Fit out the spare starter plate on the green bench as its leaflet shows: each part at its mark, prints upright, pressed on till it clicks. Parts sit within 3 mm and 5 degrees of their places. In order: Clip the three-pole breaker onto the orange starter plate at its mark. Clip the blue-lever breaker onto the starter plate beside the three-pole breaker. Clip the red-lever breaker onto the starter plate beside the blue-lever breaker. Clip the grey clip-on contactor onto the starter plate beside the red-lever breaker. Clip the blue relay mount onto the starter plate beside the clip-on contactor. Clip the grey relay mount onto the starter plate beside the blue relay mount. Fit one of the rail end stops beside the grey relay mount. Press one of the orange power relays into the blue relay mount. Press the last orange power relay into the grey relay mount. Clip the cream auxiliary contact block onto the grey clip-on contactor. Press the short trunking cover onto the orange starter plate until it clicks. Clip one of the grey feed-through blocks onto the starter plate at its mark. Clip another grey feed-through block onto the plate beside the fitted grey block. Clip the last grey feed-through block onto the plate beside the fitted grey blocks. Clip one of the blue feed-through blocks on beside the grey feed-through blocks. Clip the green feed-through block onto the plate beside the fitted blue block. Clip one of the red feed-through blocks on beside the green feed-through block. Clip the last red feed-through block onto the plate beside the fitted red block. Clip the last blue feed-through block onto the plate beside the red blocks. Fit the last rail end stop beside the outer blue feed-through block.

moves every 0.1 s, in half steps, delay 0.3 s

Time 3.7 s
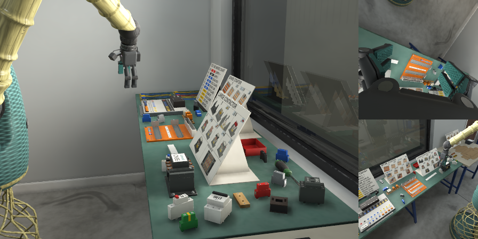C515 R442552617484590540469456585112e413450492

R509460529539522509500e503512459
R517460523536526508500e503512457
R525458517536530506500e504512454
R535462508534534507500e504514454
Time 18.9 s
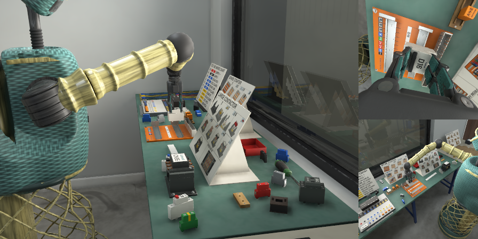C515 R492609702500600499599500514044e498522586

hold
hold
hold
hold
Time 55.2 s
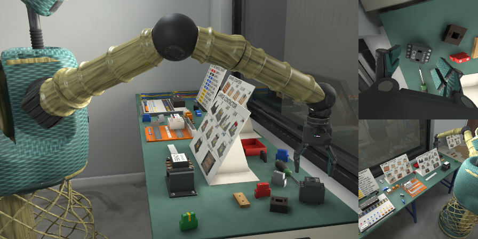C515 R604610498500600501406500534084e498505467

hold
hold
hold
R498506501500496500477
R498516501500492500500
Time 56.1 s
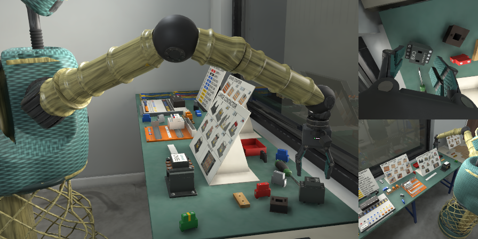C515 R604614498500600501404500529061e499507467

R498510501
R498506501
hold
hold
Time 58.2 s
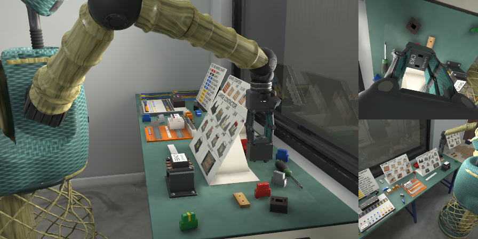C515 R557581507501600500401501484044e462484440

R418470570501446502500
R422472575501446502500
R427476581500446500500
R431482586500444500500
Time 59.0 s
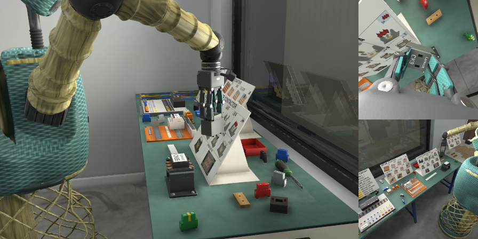C515 R523570537501600500441500419044e459477443

R453500600501440502500
R457504603500440500500
R460508606502440499500
R463510607503440501500
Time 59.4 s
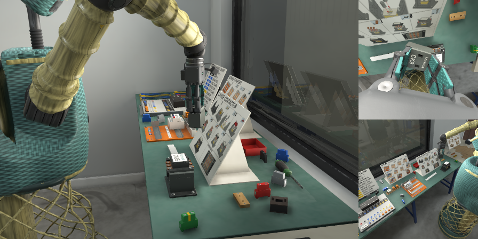C515 R511569557500600499481499402044e466473455

R466512605501440502500
R472516607501442502500
R474518608503442501500
R477520609503442501500
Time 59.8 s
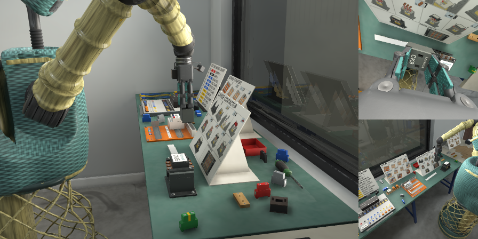C515 R503571579500600499525499403044e477471473

R478522607503444501500
R482526607502446499500
R485528608500446500500
R488530609501448502500
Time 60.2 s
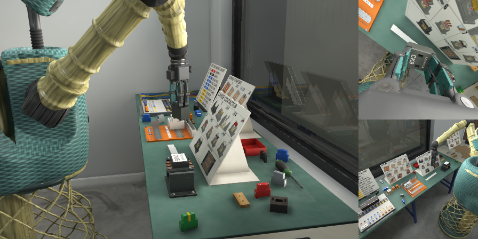C515 R498575602500600499563499422044e487473494

R490532608503450501500
R491536607503450501500
R493536606502452499500
R495540605502456499500
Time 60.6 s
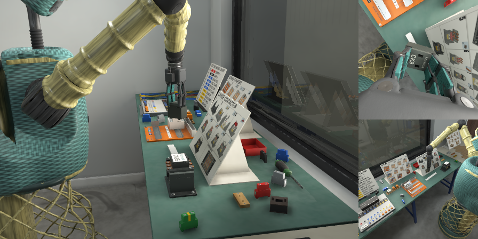C515 R495581625500600499588500452044e496479517

R497540605502458499500
R498544602503460501500
R500546601503464501500
R502550600502468499500
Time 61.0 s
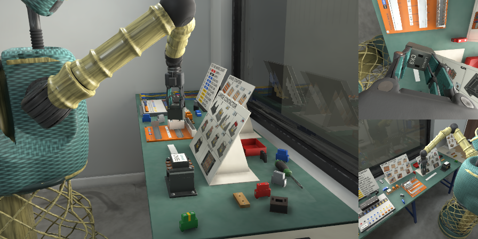C515 R494589647500600499599500484044e501489538

R503550599502474499500
R504550591502484499500
R504548577
R504538553
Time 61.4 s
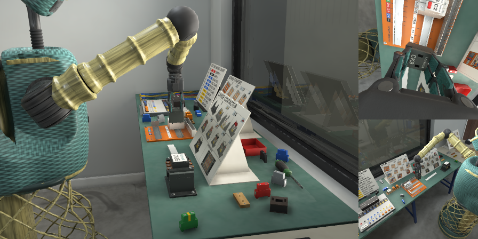C515 R495600668500600500600500510044e503501559

R502526530
R501512513
hold
hold
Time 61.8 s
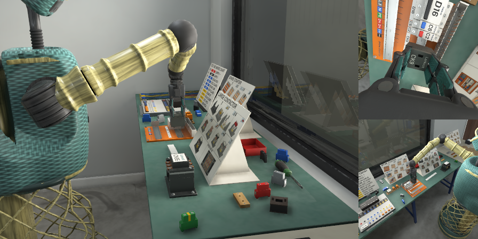C515 R496609682500600500599500514044e502509570

hold
hold
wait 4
R498502505
R496508511
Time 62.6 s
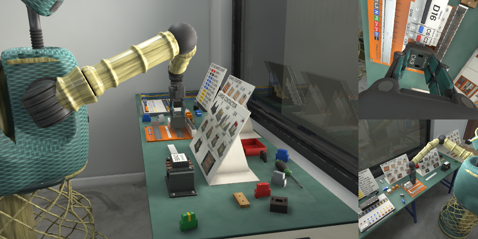C515 R496610683500600500599500514044e502510571

R497512512
R499514512
R501514506
R499512503
R498514501
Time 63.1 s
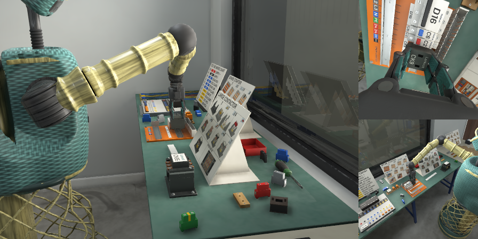C515 R495612685500600500599500514044e502512573

R498516501
R500518500
R500524500500500500500
R500530500
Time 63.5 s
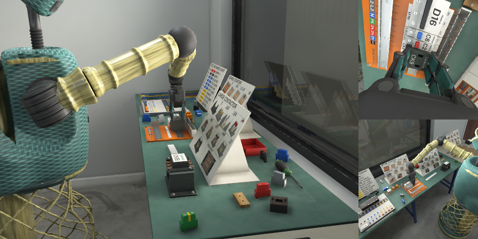C515 R495616686500600500599500514044e502514574

R500534500
R500536500
hold
hold
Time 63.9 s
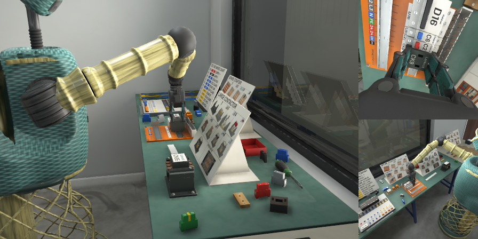C515 R495616686501600500599499514044e502514575

R500520500
R498506501500500500500
R498500501
R498496501
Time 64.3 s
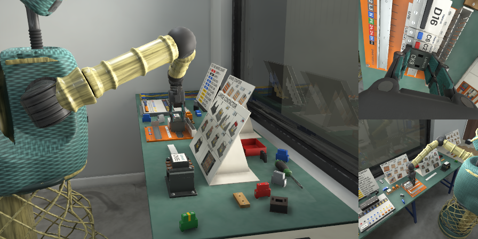C515 R495616686501600500599499514044e502514575

R498494501
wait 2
R498496501500500500513
hold
R500498500
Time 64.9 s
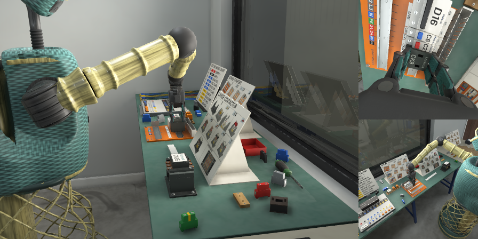C515 R495616686501600500599499514044e502514574

hold
hold
hold
hold
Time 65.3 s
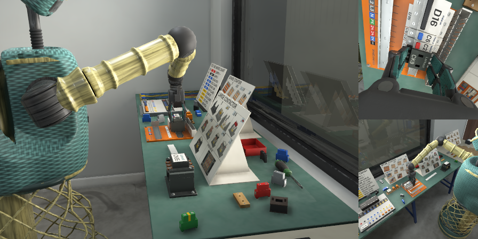C515 R495615686501600500599499514057e502514574

hold
hold
hold
R499500498
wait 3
R500488500
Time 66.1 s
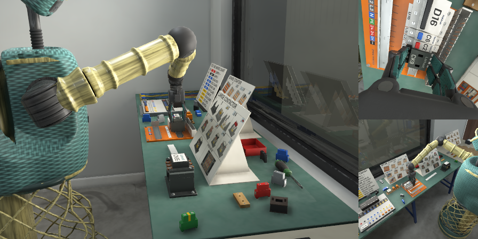C515 R495616686501600500599499514057e502514574

R502472499500498500500
R506450495500490500500
R515434489500478500500
R530428475500462500500
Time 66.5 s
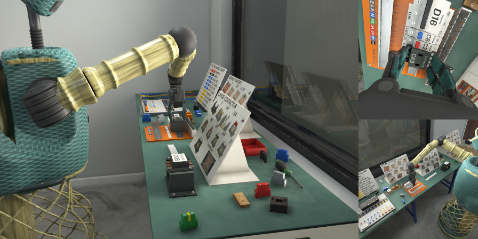C515 R495613686501600500599499515057e502512573

R547432463500448500527
R558446454499440503500
R565462451499440503500
R565482451500450500500
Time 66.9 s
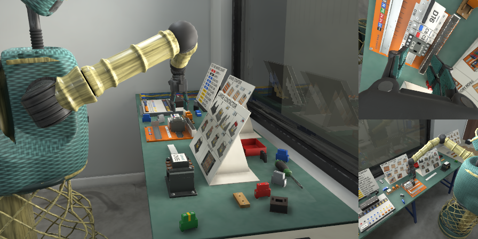C515 R502598681501600501592499540060e504508564

R557494457499460498500
R537500470497474499500
R520500486498488501500
R507500497500496500500
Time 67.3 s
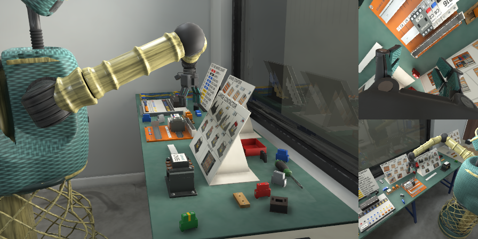C515 R516593669500600500568500573084e509511552

hold
hold
B500500502
R500500500 B500500507
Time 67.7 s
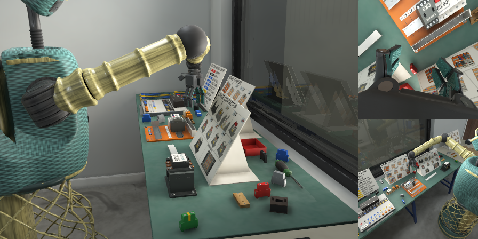C515 R518593668500600500565500576084e510512550

B500500516
B500500525
R497500503 B500500533
B500500540
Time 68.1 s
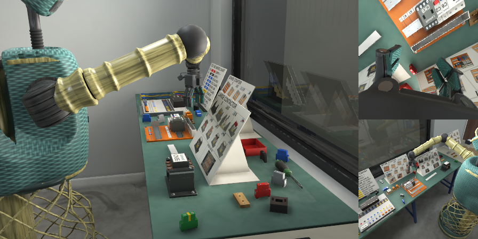C515 R516593671500600500564500577084e510512554

B500500547
R498500501 B500500554
B500500560
R497500503 B500500566
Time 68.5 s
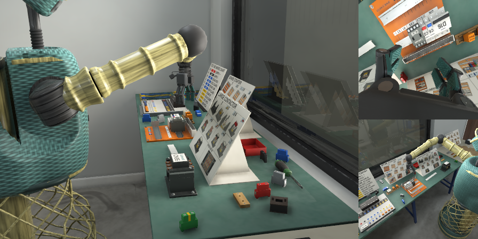C515 R500593692500600500553500585084e511512572

B500500571
B500500575
B500500578
B500500581
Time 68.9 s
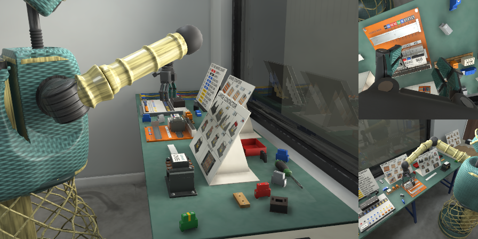C515 R476593716500600500537500593084e507512602

B500500582
B500500583
B500500583
B500500583
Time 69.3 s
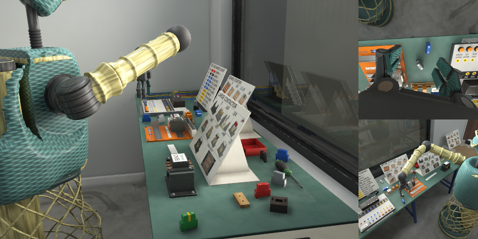C515 R437593740500600500514500599084e494512637

B500500581
B500500578
B500500574
B500500570
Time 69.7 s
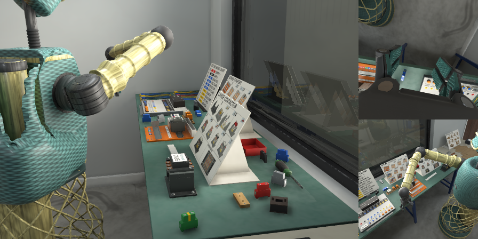C515 R392593754500600500489500599084e473512669

B500500565
B500500560
B500500554
B500500547
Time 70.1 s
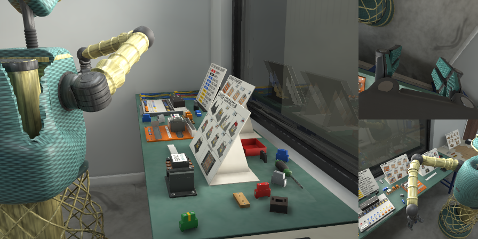C515 R351593757500600500468500595084e449512691

R502498499 B500500539
B500500532
R504500500 B500500524
B500500515
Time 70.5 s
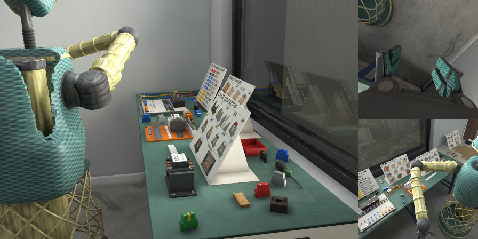C515 R324593754500600500455500589084e430512703

R504500500 B500500507
B503500502
B510500499
B518500499
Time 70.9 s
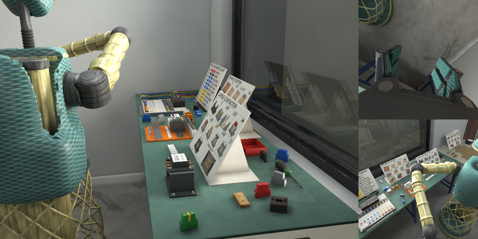C515 R315593753500600500450500587084e424512707

B527500499
R499502503 B535500499
B541500499
B547500499
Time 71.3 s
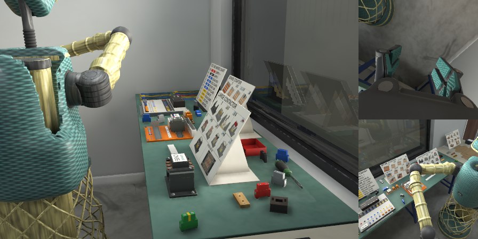C515 R315593762500600500450500587084e424512714

B553500499
B558500499
B561500499
B563500499
